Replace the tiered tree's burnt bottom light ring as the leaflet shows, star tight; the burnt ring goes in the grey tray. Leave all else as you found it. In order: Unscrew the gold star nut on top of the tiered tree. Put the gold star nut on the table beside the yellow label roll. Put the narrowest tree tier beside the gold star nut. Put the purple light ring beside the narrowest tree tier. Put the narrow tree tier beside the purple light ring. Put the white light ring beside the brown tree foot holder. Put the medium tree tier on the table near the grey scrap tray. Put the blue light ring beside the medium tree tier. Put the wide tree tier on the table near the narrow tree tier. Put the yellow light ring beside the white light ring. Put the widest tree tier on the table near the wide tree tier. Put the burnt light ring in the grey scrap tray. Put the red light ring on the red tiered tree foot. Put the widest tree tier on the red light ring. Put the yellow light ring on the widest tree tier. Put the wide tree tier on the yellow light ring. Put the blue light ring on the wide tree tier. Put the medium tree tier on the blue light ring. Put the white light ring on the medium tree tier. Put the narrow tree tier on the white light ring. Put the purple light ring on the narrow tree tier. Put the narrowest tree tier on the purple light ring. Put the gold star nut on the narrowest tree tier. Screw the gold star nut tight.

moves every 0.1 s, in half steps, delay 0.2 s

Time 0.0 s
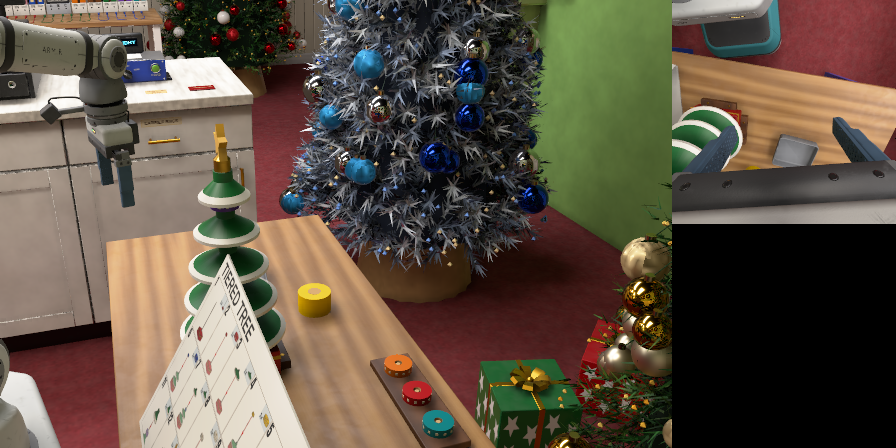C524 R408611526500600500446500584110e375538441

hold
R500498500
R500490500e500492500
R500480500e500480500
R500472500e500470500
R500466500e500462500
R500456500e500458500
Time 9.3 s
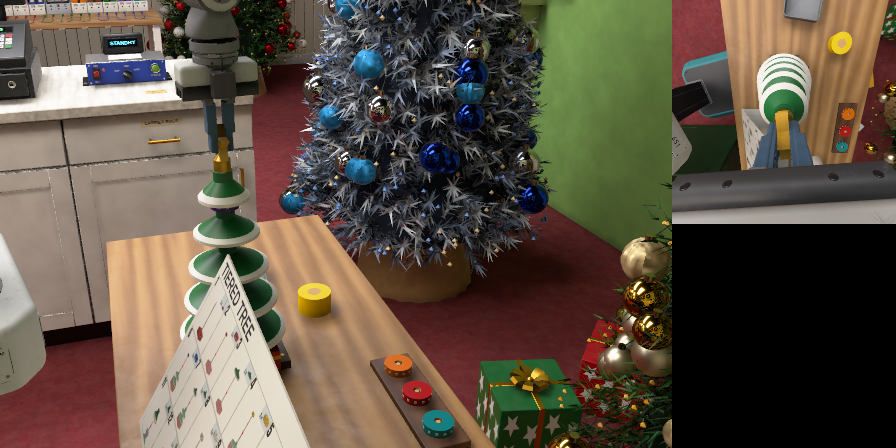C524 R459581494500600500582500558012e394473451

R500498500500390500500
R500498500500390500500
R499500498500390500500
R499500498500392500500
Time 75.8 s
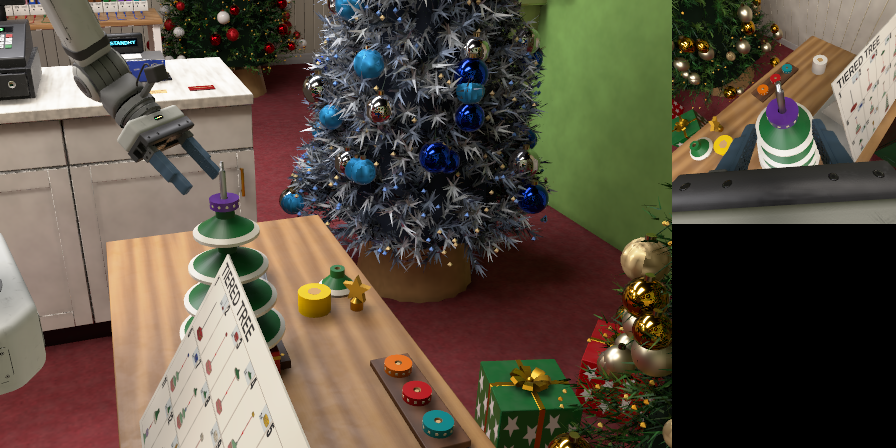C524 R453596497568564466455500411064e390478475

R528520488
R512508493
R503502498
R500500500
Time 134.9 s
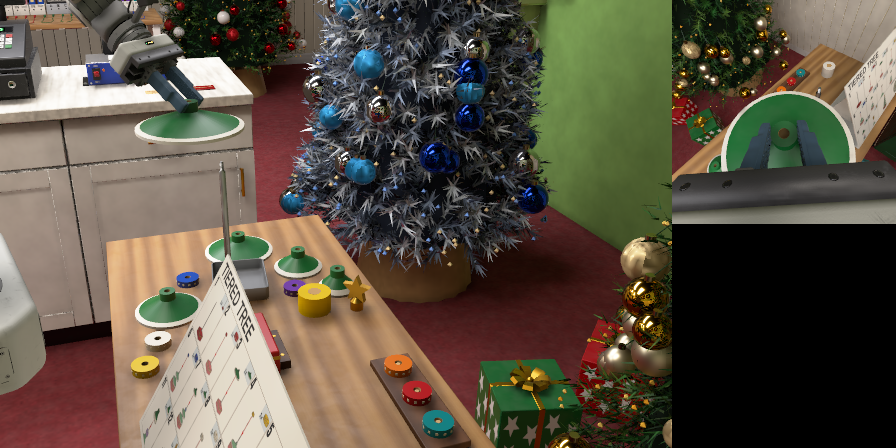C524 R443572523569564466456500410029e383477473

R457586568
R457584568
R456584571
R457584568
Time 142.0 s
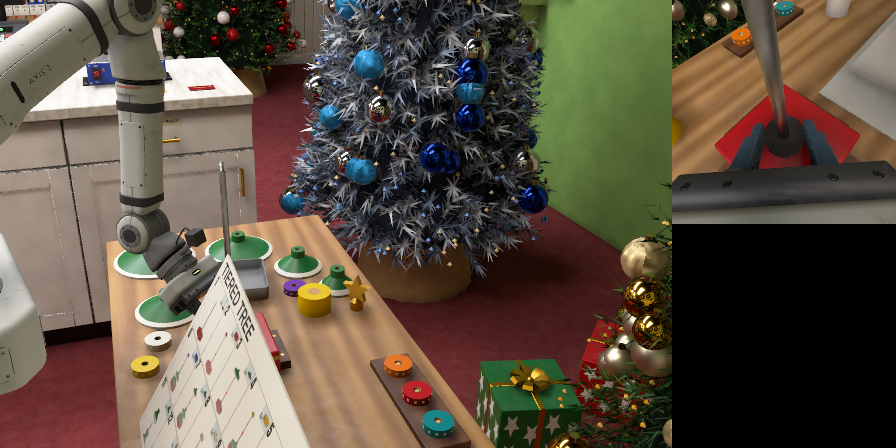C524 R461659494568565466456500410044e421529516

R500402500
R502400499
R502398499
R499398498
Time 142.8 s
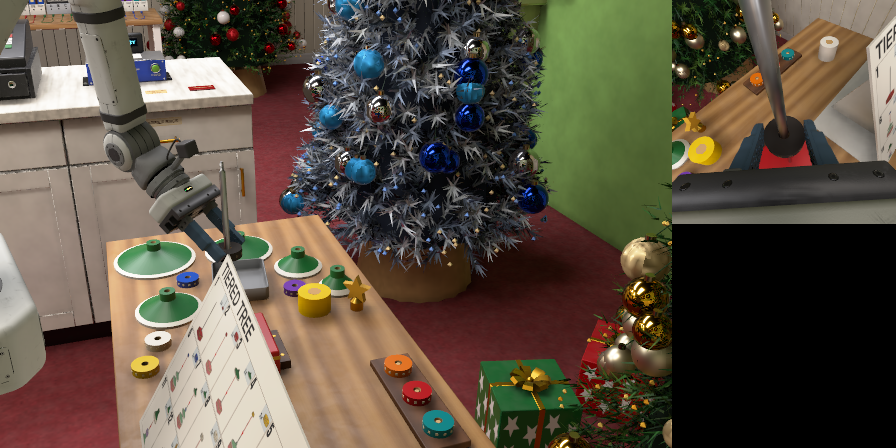C524 R461620494569565466456500410044e408495494

R500398500
R500398500
R500400500
R500400500
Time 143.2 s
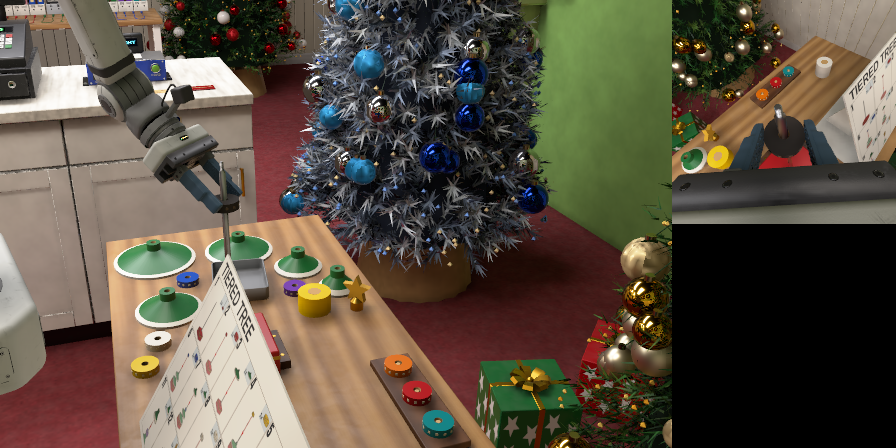C524 R461596494569565466456500410045e395479473

R499408505499498498500
R499418517501496497500
R497446546503488493500
R496478575504480491500
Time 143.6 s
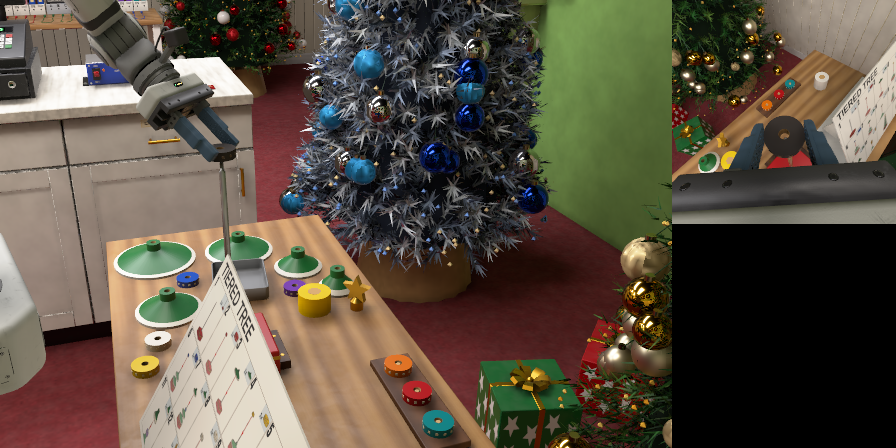C524 R460579494569564467457500410045e388474461

R495512594501474490500
R494536599501472490500
R494560592499474494500
R494576583495476496500
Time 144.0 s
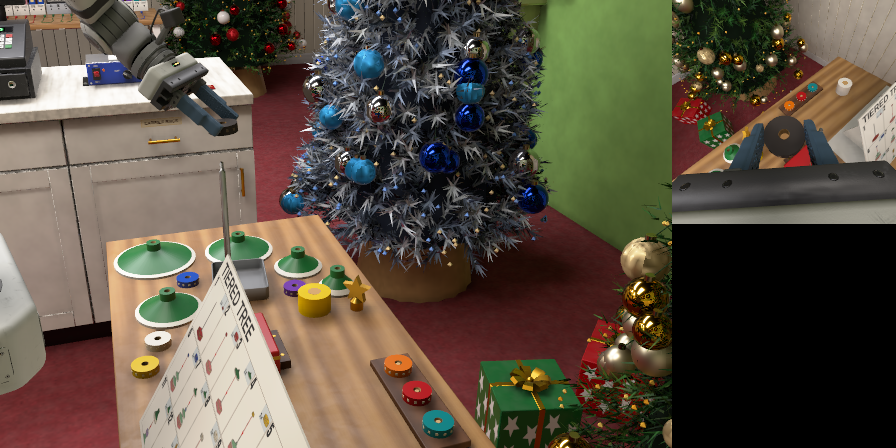C524 R460576510577560478470504405045e386474463

R496588572493476500500
R495596561491478501500
R495598554494480501500
R495602554495482503500
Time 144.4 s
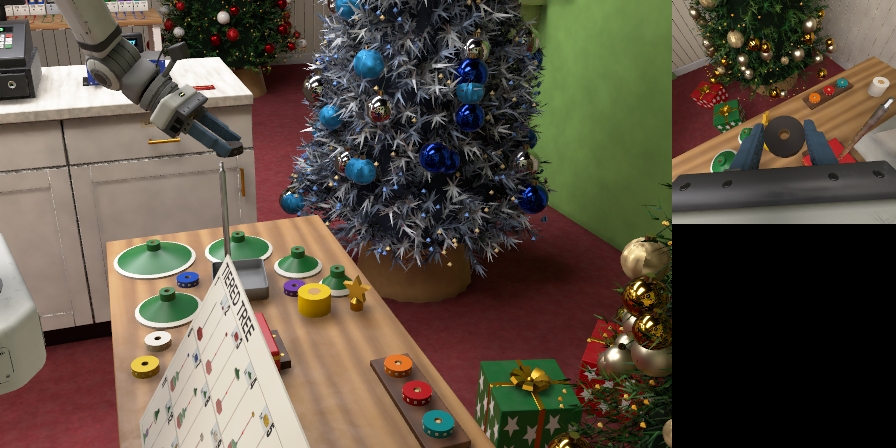C524 R459594528581558490489499401045e392484486

R497602553496484505500
R496600551498484504500
R496598551499482503500
R496598551500484504500
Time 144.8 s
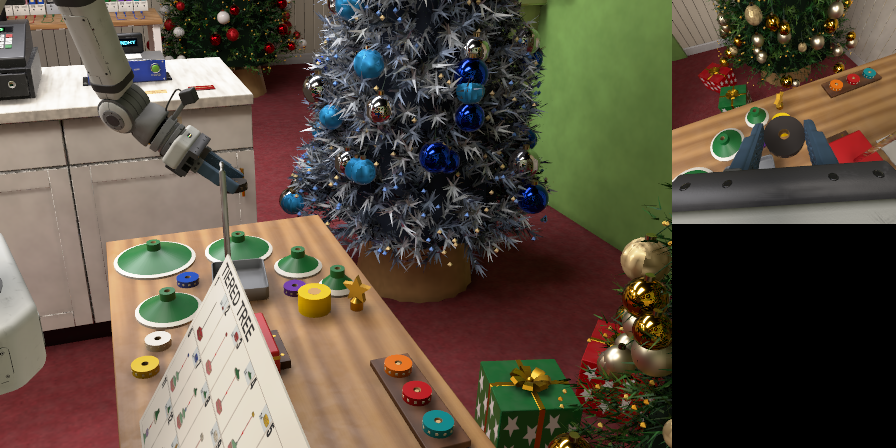C524 R459613538581559497499496400045e396494499

R496600551501484506500
R496600551501486506500
R495598547503486505500
R496596544505488504500
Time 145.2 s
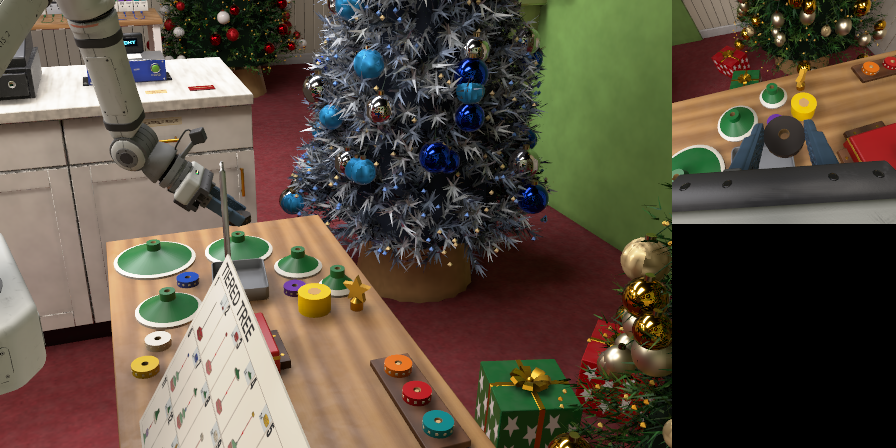C524 R458636550578562507511496401045e401513516

R498594539505490504500
R498588532505492504500
R499570517502494503500
R500546507501496502500
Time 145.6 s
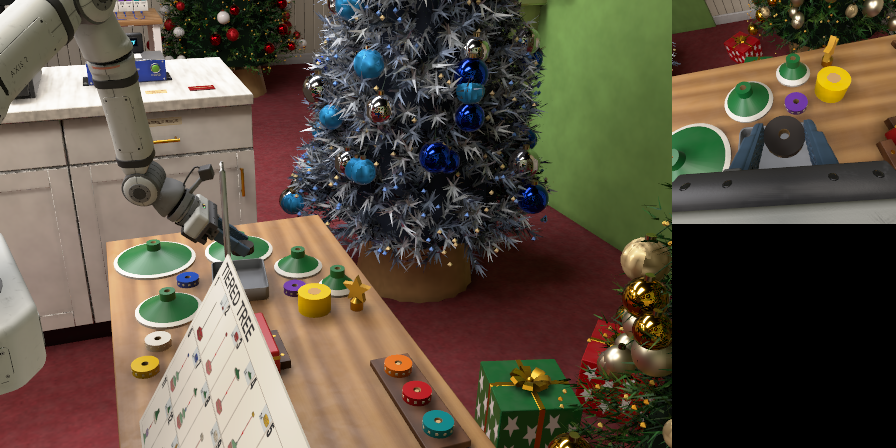C524 R458656559576564514519499402045e404530525

R498522501
hold
R500500500
hold
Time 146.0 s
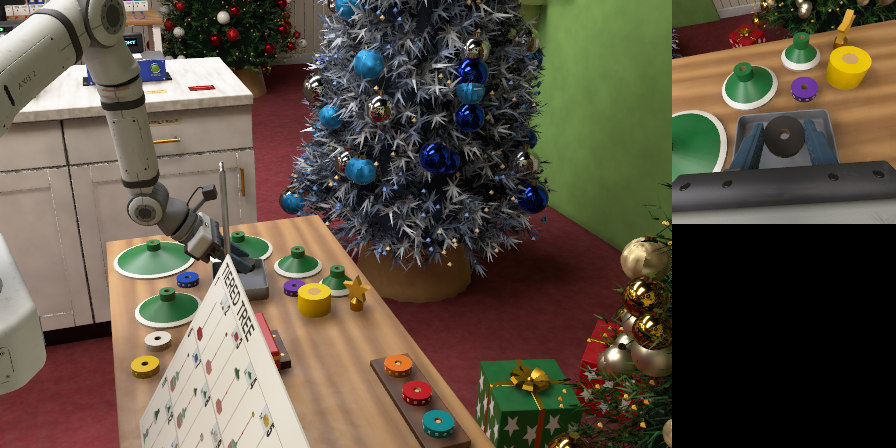C524 R458662560575564515520500402045e404536527

hold
hold
R500508500
R500520500
R498532501
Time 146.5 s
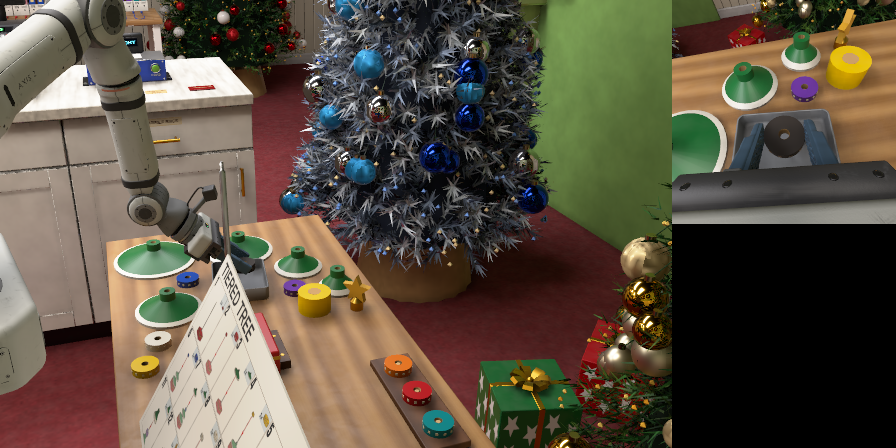C524 R458662560575564515520500402045e405536527

R498536501
R500530500
R499524498
R499518498
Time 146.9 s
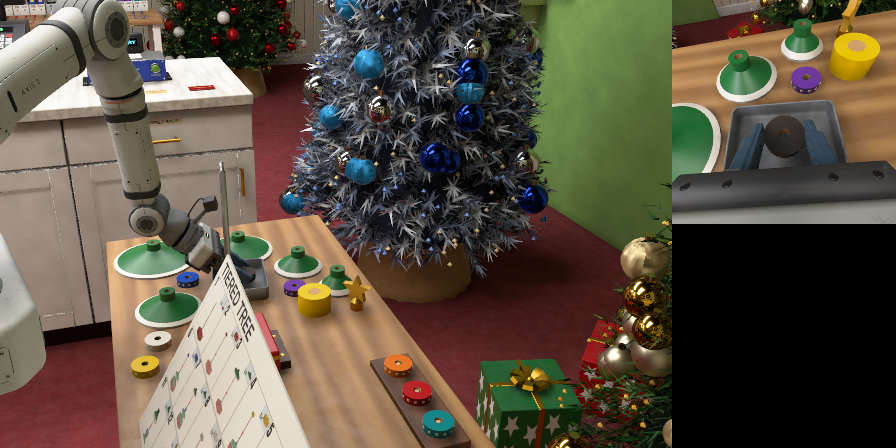C524 R458670560575564515520500402045e405543529

R500514500
R500508500
hold
hold
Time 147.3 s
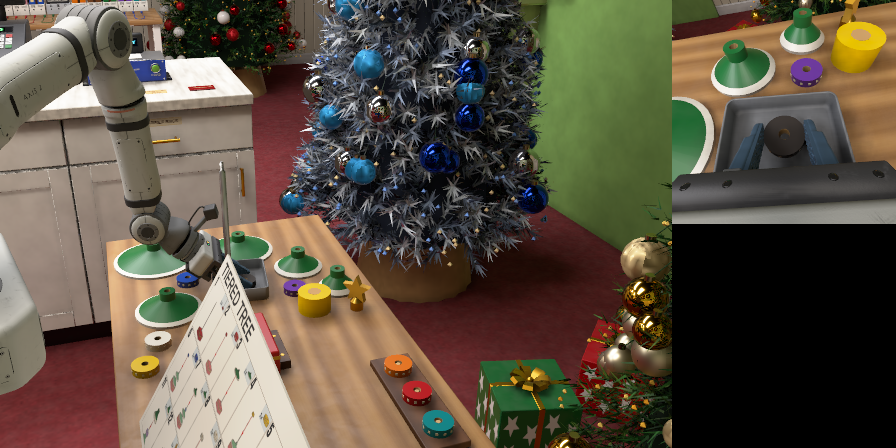C524 R458672560575564515520500402045e405545530

R500504500500500500511
hold
hold
hold
R499494498
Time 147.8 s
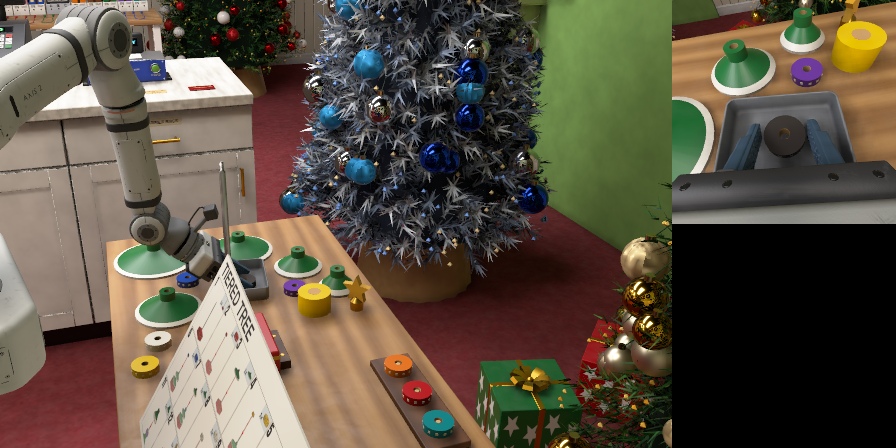C524 R458673560576564515520500402056e405546530

R500478500501500502500
R502448499
R503420498
R508404490498504501500
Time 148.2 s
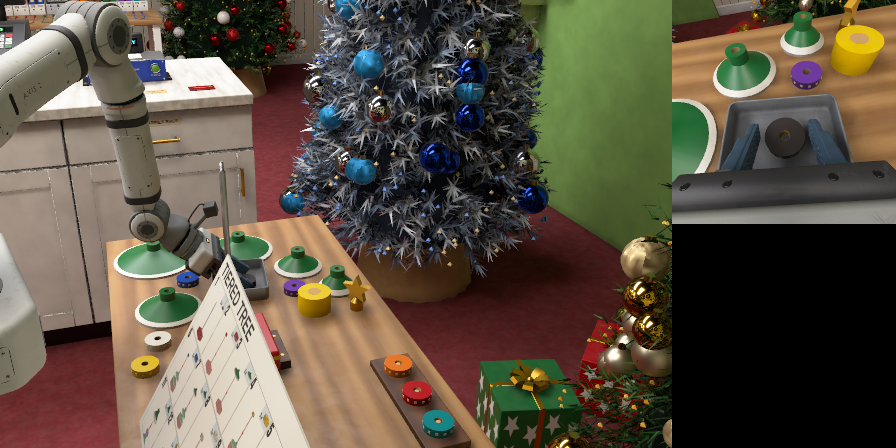C524 R458670560575564516520500402056e405544529

R518402480497508499500
R535416461495514499504
R552440439495522499500
R567466425495528499500
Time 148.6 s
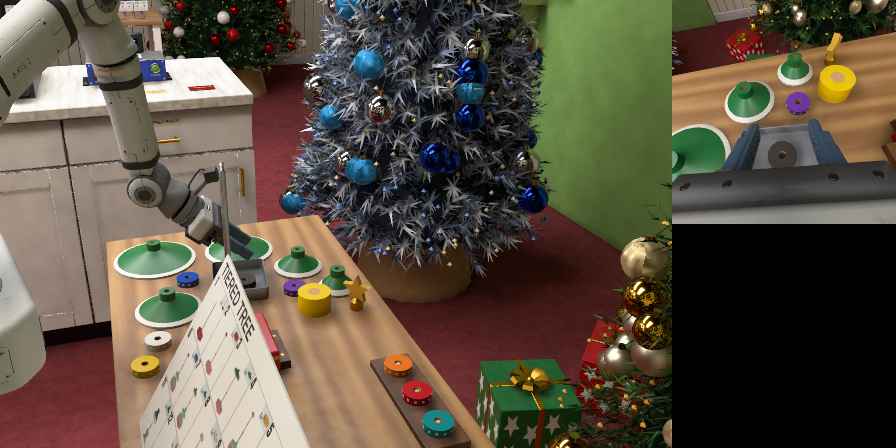C524 R462649555576564511515498401056e405524521

R575484415492530498500
R576494413492532498500
R576498413495532499500
R576498413495534499500
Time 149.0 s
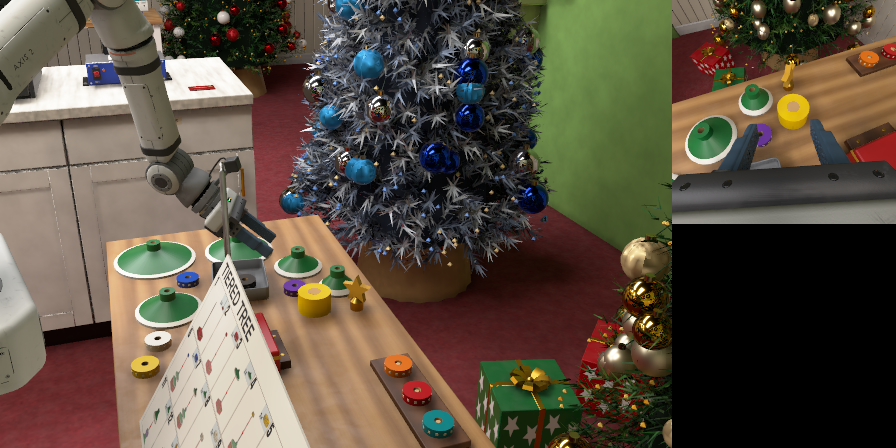C524 R476644538577564492494494400060e415520514

R575498411495534499500
R573498412497534499500
R575496411499536498500
R576496413499536498500
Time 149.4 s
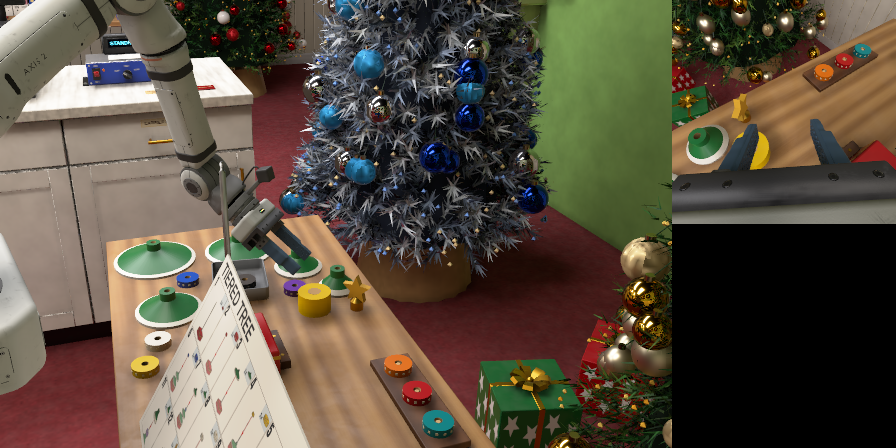C524 R491644519572563472471491405060e426521508

R576496413499536498500
R573496412501536497500
R573496412501536497500
R573498412503534498500
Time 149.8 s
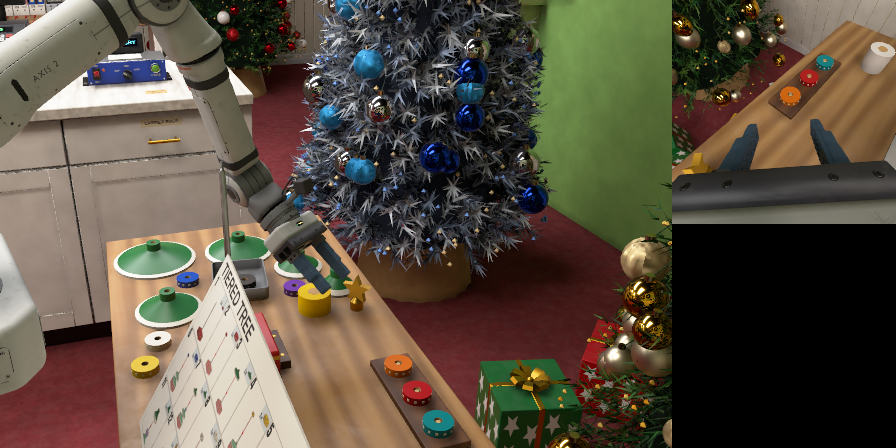C524 R507643500563562454447491416060e438524499

R574498414505534497500
R573498412505534497500
R572502415505534497500
R567516421507532496500
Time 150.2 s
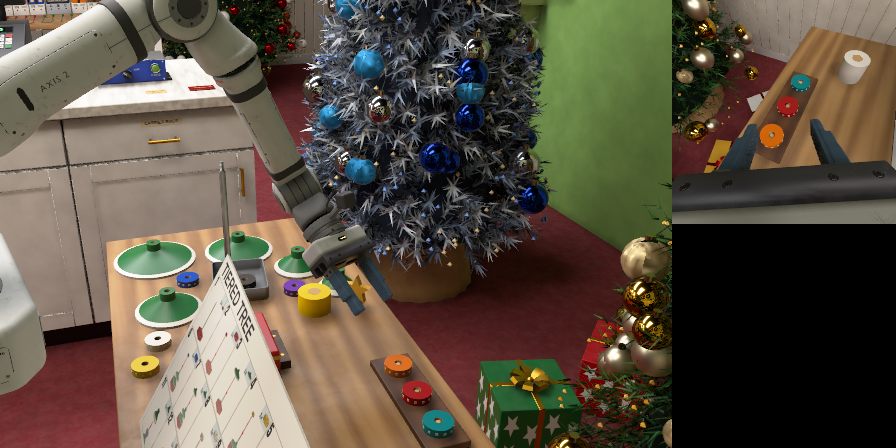C524 R522643482551563441427495432060e449528489

R557540428506528494500
R544562446504520495500
R529580466503512498500
R514578485502506499500
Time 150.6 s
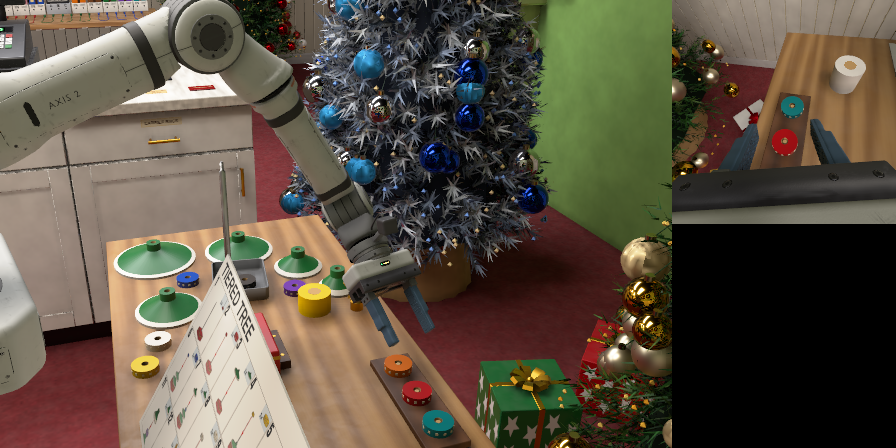C524 R532648468541564435416499446060e457535482

R504560495
R500536500
hold
hold
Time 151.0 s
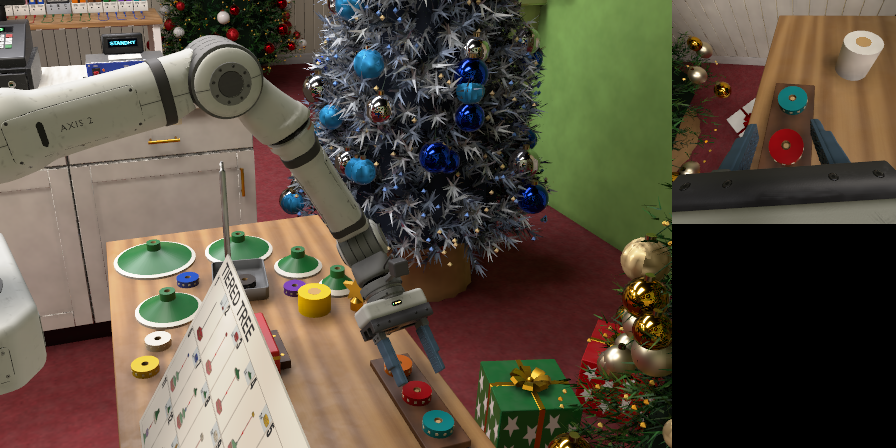C524 R535663464538564434413500450060e463551481

hold
hold
R500508500
R498516501
R498526501
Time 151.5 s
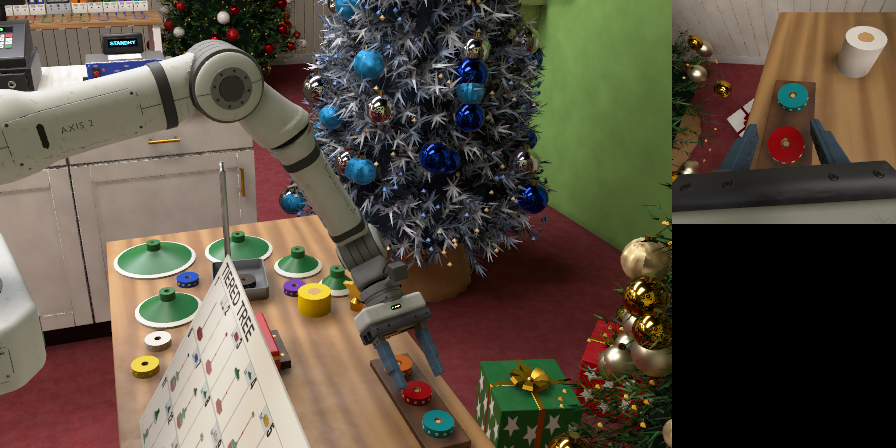C524 R535663464538564434414500450060e463551481

R499528503
R498524501
R498516501
R500510500
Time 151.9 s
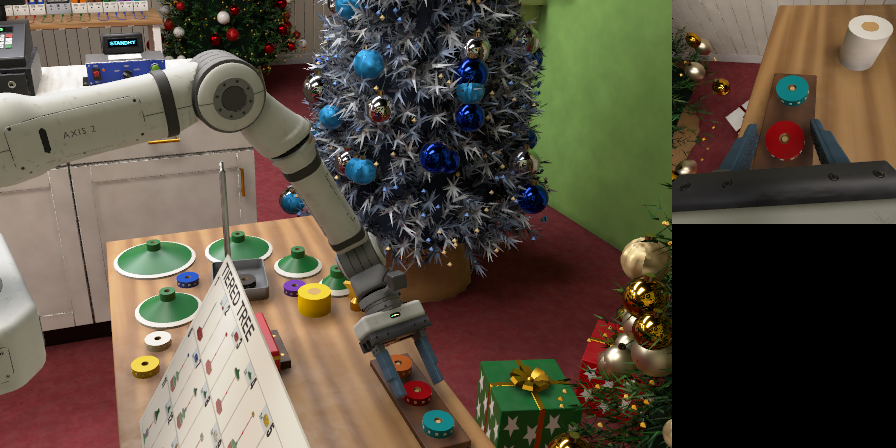C524 R535668465538564434413500450060e463555481

R500504500
hold
R500500500500500500460
R500500500500500500460
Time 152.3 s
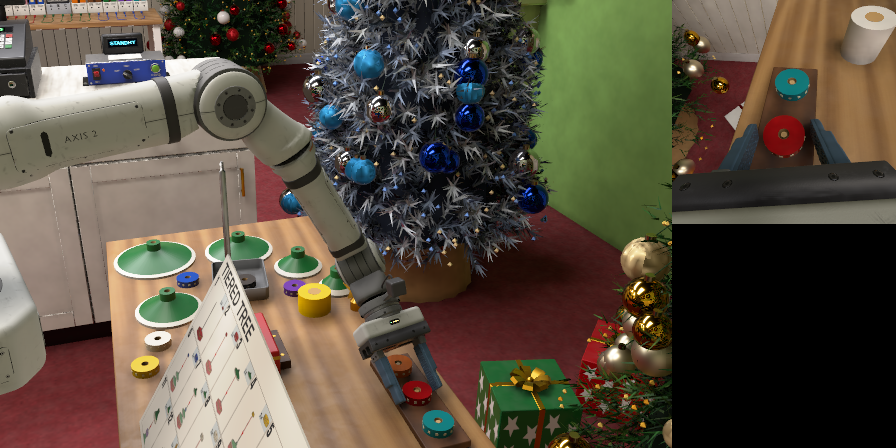C524 R535670465538564434413500450060e463557481

R500500500500500500460
R500500500502500499460
R502500499502500499460
R500500500500500500490
R500498500500500500490
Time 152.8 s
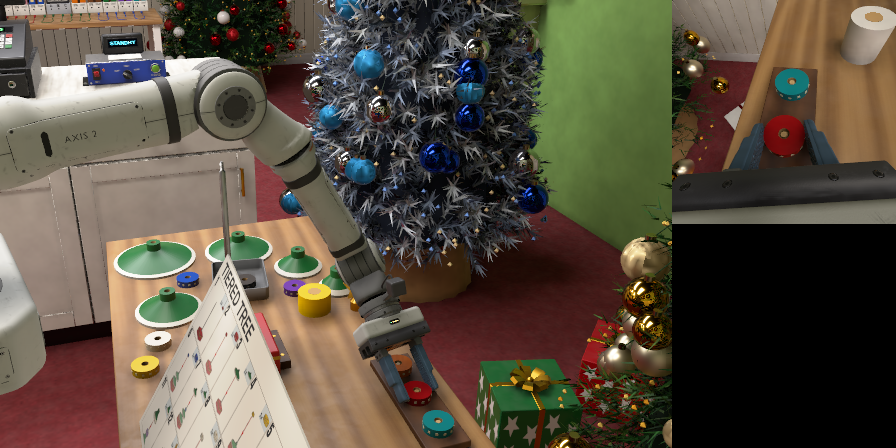C524 R535670465538564434413500450045e463557481

R500486500500500500490
R500470500
R497446499
R494428501
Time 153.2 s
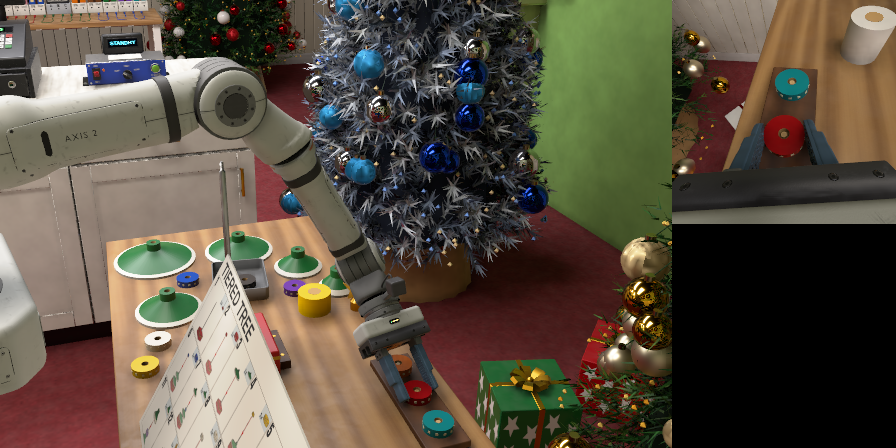C524 R535669465538564434413500450044e463555481

R487414505498498501500
R475408508498496504500
R463406513498494504500
R454406516498494504500
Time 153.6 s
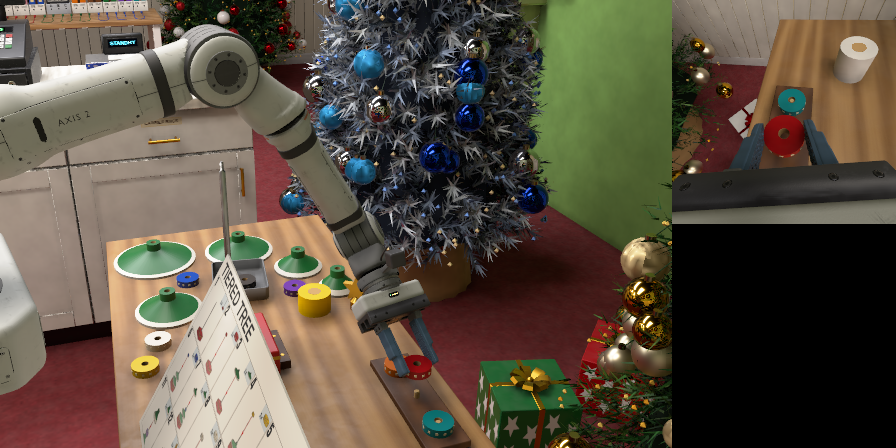C524 R534656465539564434414500449044e461544481

R449406519498492504500
R444406519498492504500
R442406521498492504500
R442408521498492501500
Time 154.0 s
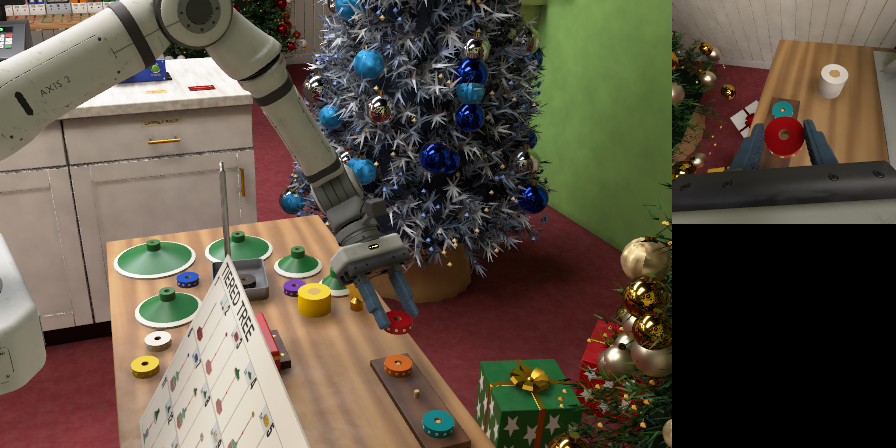C524 R525636469541564435417497445044e452524481

R442408521500490500500
R441406519500490500500
R441406519502490499500
R442406521502490496500
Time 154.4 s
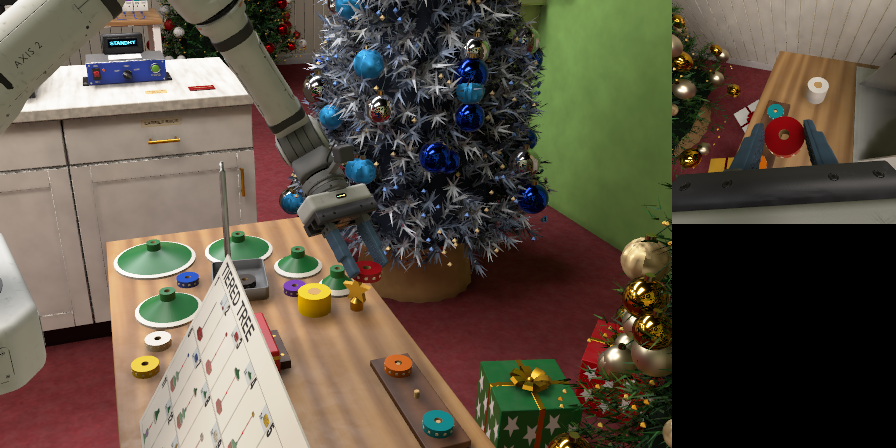C524 R511615474545564438422496438044e435502479

R442408521504488495500
R441408522504488495500
R436412522504486495500
R431418525504484495500
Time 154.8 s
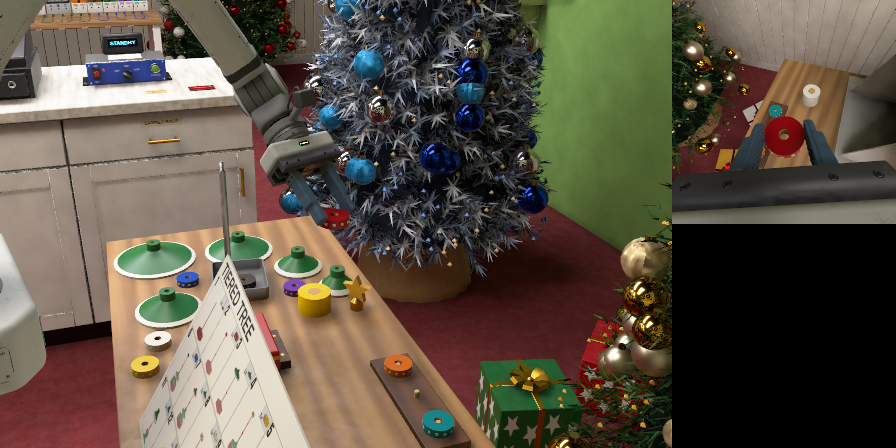C524 R501598478551564443426499433044e422490475

R423430527504482495500
R414442531503480498500
R406460533500476500500
R402476535497474502500
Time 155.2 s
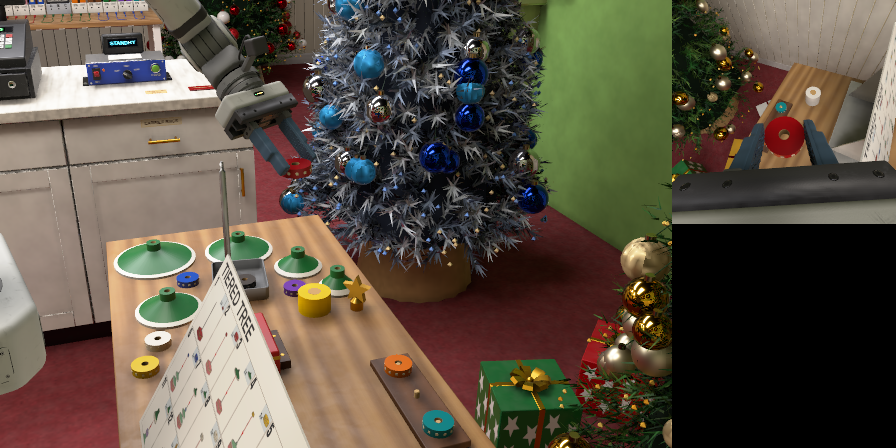C524 R484579484561564453436504423044e399477464

R410498533495474503500
R424514529494476506500
R453528519496484505500
R479532508
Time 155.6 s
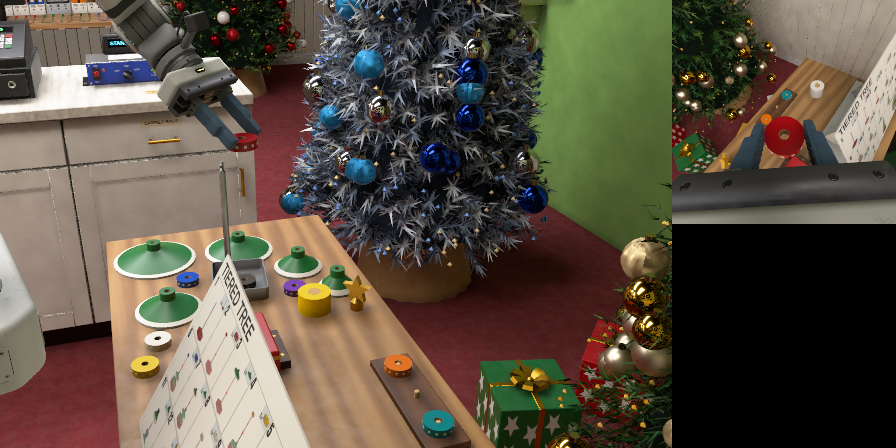C524 R467575491567563462449503414044e389473459

R495522503
hold
R500500500
hold
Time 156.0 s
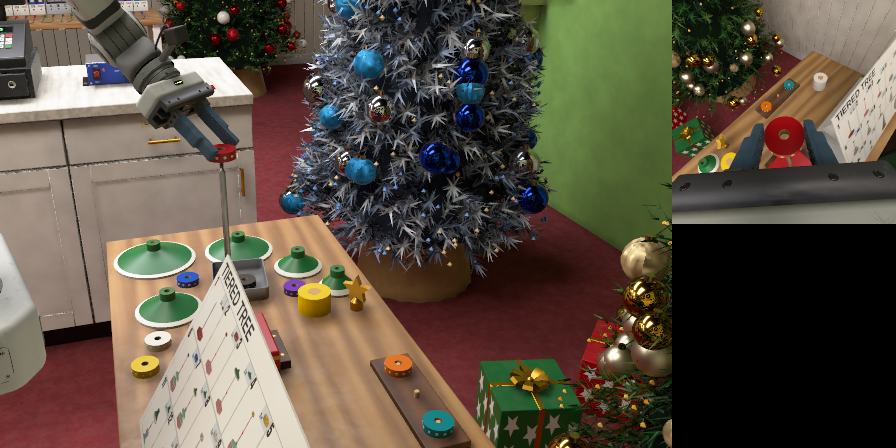C524 R461581494569564466455500410044e388474461

hold
R500500500
R500506500
R498516501
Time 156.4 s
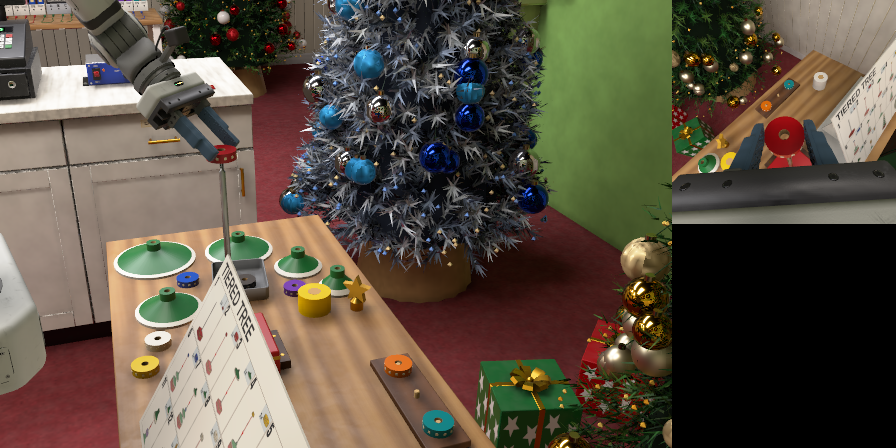C524 R461581494569564466455500410044e388474461

R498526501
R500532500
R500546500
R500564500
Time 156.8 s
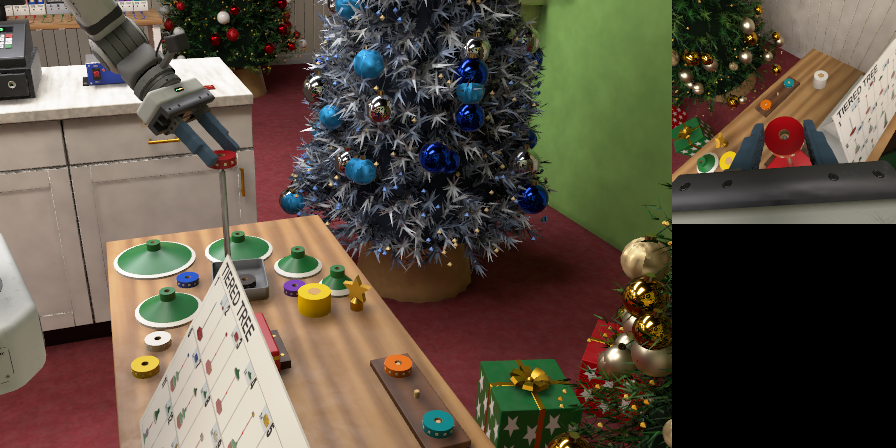C524 R460584494569564466455500410044e389475464

R500580500
R500590500
R500594500
R500596500
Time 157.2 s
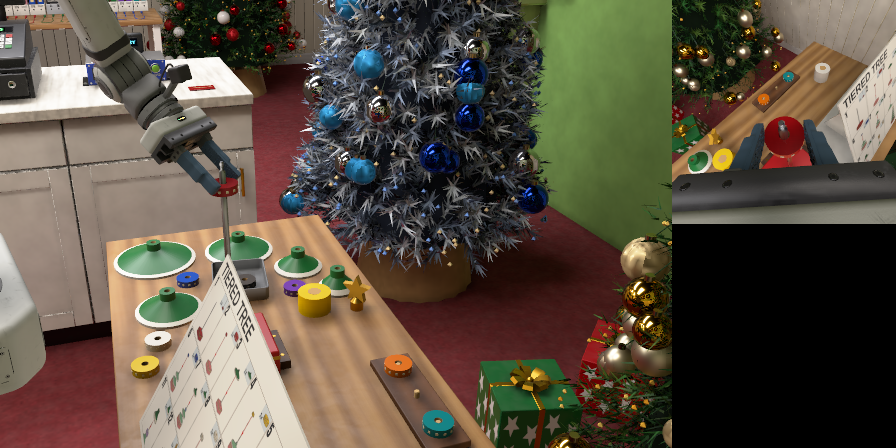C524 R461599494569564466455500411044e398481478

R500596500
R500596500
R500596500
R500596500
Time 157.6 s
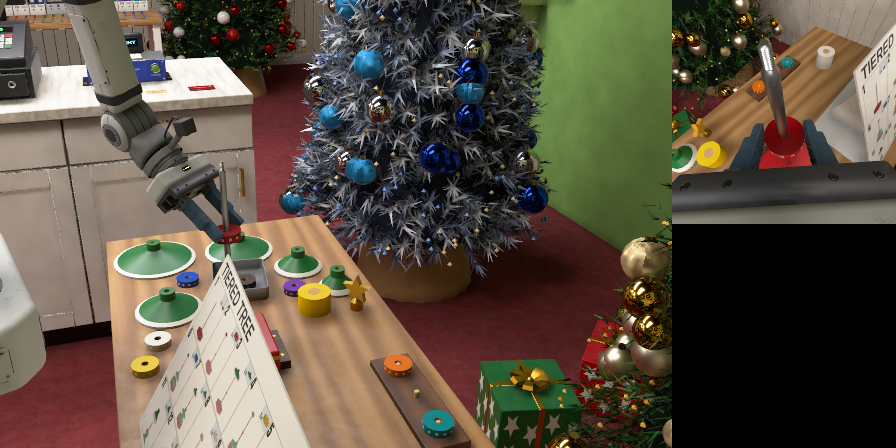C524 R461619494569564466455500411044e407494494

R500596500500498500500
R498594501
R498592501
R500588500
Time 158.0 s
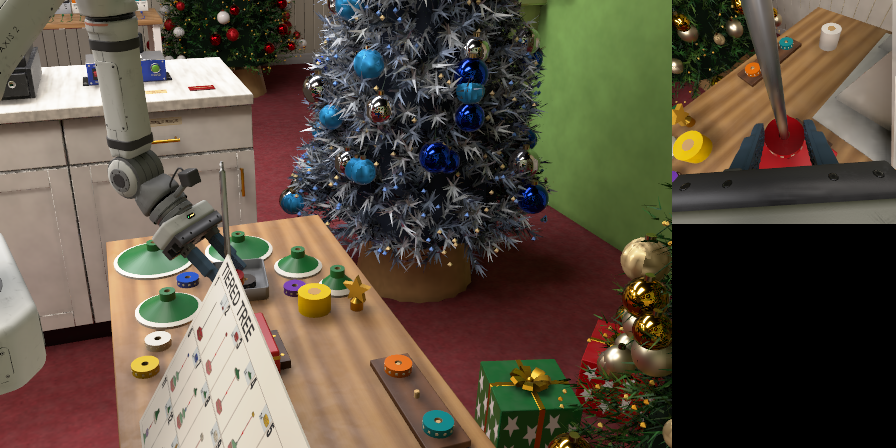C524 R461639494569564466456500410044e416512508

R500574500
R500554500
R498534501
R500524500
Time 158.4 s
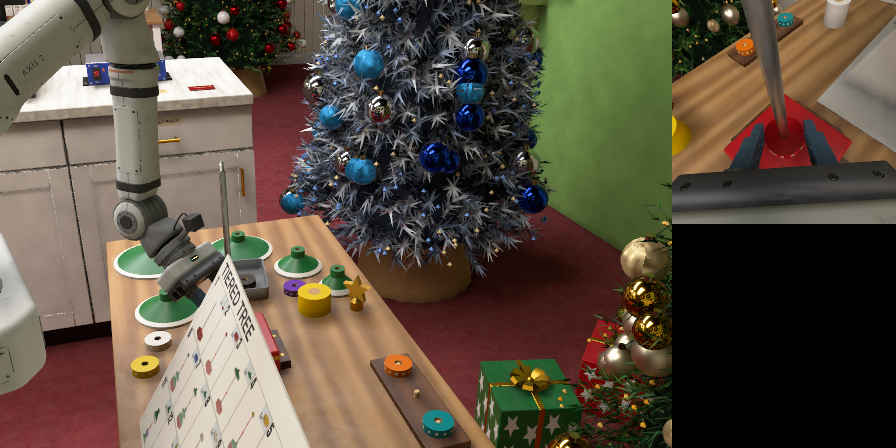C524 R461655494569564466456500410044e420524514

R500514500
hold
hold
R500502500500500500511
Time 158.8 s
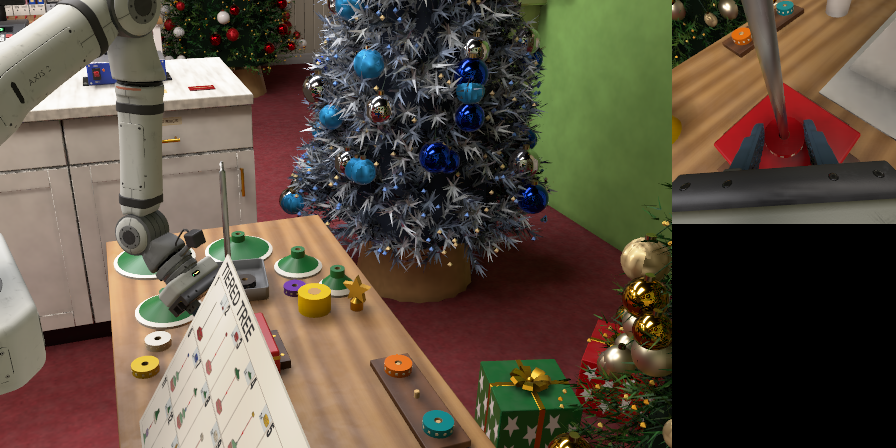C524 R461660494569564466456500410044e421530517

hold
hold
hold
R497498499502500499505
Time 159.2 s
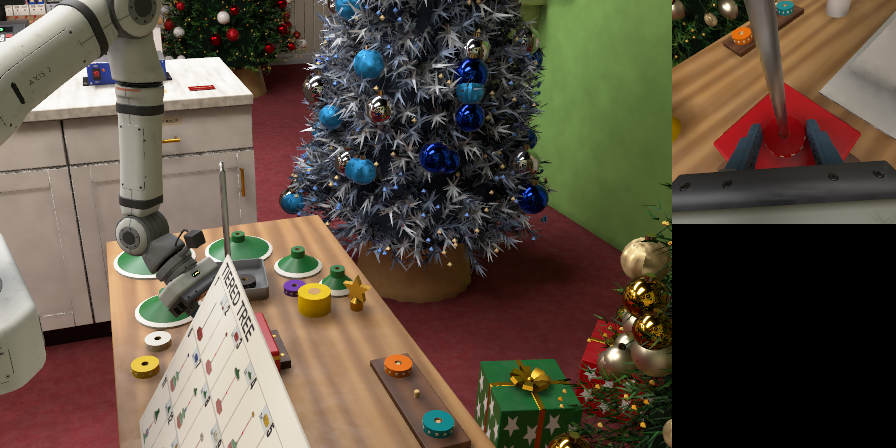C524 R461661494569564466456500410055e421530517

R487492505
R474484511
R454470521
R441462530
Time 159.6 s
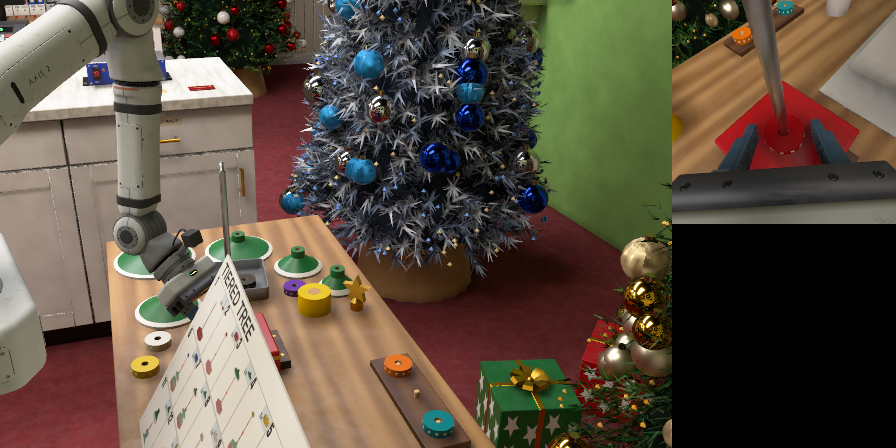C524 R458659495569564466456500410060e418529518

R435466548
R437476563498502501488
R443488581
R448496592
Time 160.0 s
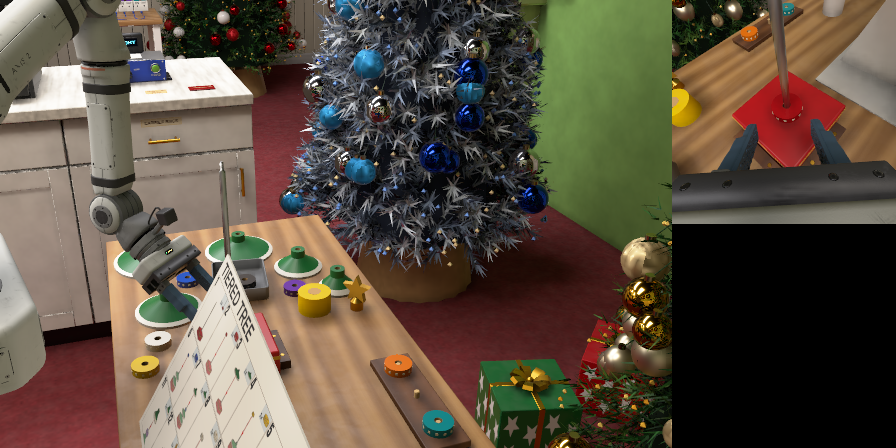C524 R446652505569564466456500410060e403523521

R450500595
R450500595
R450500595
R451500597
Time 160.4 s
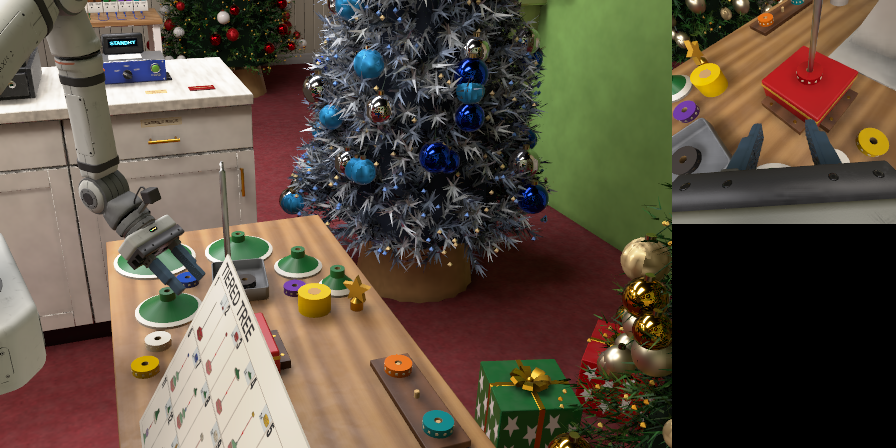C524 R437652522569564465455500411048e393523524

R451500597
R450502595
R451500597
R451500597
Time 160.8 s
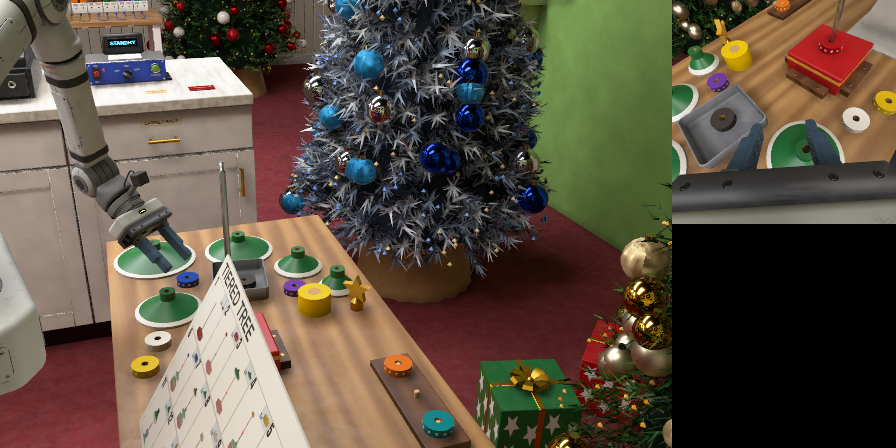C524 R427652543569564465455500411048e383528528

R451500597501498502500
R450502595
R452502594
R452504592
